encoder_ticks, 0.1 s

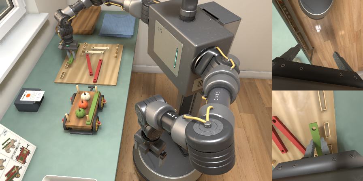R joints 95 65 -123 76 -62 8 -138, 470 -604 838, 1 0 -100, 87 -49 1, 21. L joints 114 45 -126 140 -65 -3 -157, 364 298 940, 0 0 -100, -41 91 0, 110. Torso joints 741. Base. Camera 594 673 1761, -29 -63 -72, -90 43 0
3126,2787,650,2914,1340,2143,476,21,3340,2560,615,3640,1306,2011,261,110,741,0,0,2048

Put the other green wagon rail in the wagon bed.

3154,2761,686,3012,1286,2110,584,0,3340,2560,615,3640,1306,2011,261,110,741,0,0,2048
